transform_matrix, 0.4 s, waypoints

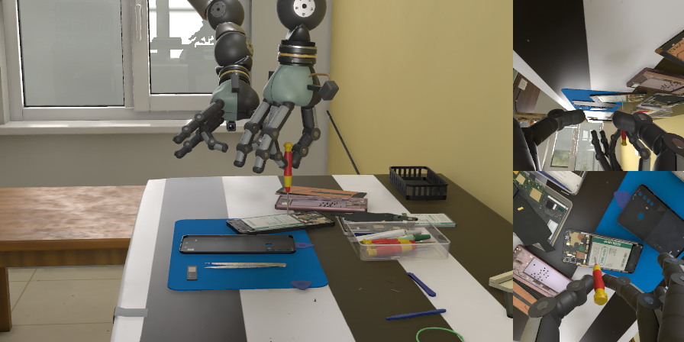R 425 93 807, -7 -3 -100, -82 -57 8, 5, tips 0 -13 144, 23 78 145, 0 11 146, -23 78 145. L 348 263 786, 0 -71 -70, 100 0 0, 29, tips 0 25 129, 23 -102 129, 0 -22 131, -23 -103 129. Base. Camera 307 -1061 1051, 6 97 -22, 100 -6 0
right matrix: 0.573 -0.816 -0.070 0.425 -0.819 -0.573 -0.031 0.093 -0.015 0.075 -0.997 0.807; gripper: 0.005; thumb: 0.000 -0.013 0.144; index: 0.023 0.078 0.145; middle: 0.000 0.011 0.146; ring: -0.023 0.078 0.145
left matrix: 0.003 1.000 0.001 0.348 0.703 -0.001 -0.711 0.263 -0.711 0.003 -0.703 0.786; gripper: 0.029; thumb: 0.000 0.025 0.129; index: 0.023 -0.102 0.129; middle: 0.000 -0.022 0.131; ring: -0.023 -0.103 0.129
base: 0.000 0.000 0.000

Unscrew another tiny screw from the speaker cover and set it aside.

right matrix: 0.320 -0.945 -0.075 0.430 -0.947 -0.320 -0.008 0.096 -0.017 0.074 -0.997 0.806; gripper: 0.000; thumb: 0.000 0.006 0.134; middle: 0.000 -0.019 0.130
left matrix: 0.003 1.000 0.001 0.347 0.704 -0.001 -0.710 0.263 -0.710 0.002 -0.704 0.786; middle: 0.000 -0.022 0.130; ring: -0.023 -0.102 0.130
